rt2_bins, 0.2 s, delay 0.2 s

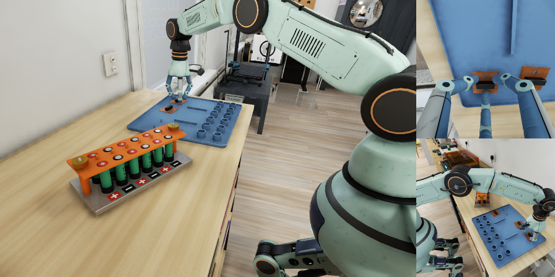R 579 -314 25, 0 0 -100, 50 87 0, 31, tips 0 -23 147, 20 11 146, -20 12 146. Base. Camera 168 508 353, 28 -83 -49, -93 -35 6

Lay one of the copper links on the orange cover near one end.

0 128 128 128 128 128 128 220 128 129 128 128 128 128 128 127 128 128 128 128
